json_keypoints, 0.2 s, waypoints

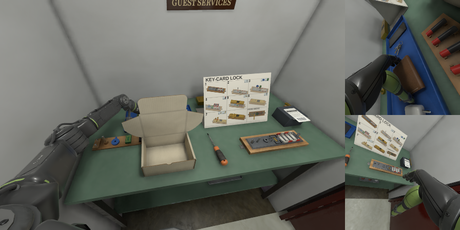R 363 -466 1199, 0 0 -100, 100 0 0, 96, tips 15 -12 123, 21 106 124, 4 106 125, -13 107 122, -28 104 102. L 645 336 869, 22 14 -97, -56 83 -1, 96, tips 15 16 121, 21 -110 122, 4 -109 124, -13 -110 120, -28 -108 100. Base. Head 14 42. Camera 104 20 1451, 72 19 -67, 25 -97 0
{"right": {"points": [363.5, -466.0, 1318.7, 305.4, -465.7, 1198.8, 421.4, -465.8, 1198.6], "thumb": [14.9, -12.0, 123.1], "index": [21.1, 105.6, 124.2], "middle": [3.9, 106.3, 125.3], "ring": [-12.6, 106.7, 121.6], "little": [-28.2, 104.4, 102.2]}, "left": {"points": [617.8, 319.8, 985.1, 611.9, 384.3, 868.7, 677.1, 288.4, 870.0], "thumb": [14.8, 16.4, 121.1], "index": [21.0, -110.1, 122.0], "middle": [3.9, -109.1, 124.0], "ring": [-12.5, -110.4, 119.8], "little": [-28.0, -108.2, 99.6]}, "base": [0.0, 0.0, 0.000], "head": [0.252, 0.735]}

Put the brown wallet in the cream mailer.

{"right": {"points": [363.6, -465.8, 1318.7, 305.4, -465.6, 1198.8, 421.4, -465.7, 1198.7]}, "left": {"points": [617.8, 319.9, 985.0, 612.3, 383.8, 868.6, 676.7, 289.0, 869.9], "thumb": [15.8, 16.5, 121.1], "index": [21.0, -109.1, 122.0], "middle": [3.9, -104.6, 125.3], "ring": [-12.5, -105.4, 121.8], "little": [-28.0, -102.2, 103.6]}, "base": [0.0, 0.1, 0.000]}
